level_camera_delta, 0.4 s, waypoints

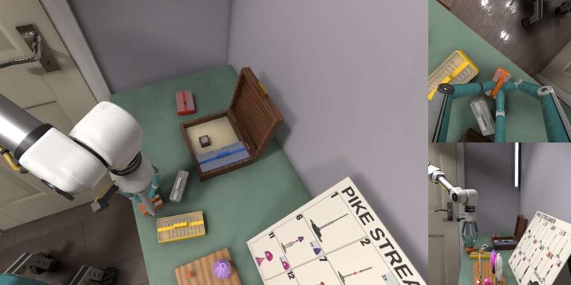R -153 604 211, 0 100 0, -49 0 87, 3, tips 0 -13 198, 5 3 198, -3 3 199. Base. Camera 645, 1 85 53, 100 -1 0

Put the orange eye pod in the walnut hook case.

R527451533500501500499t500512496i486492494m515490493 B500500500
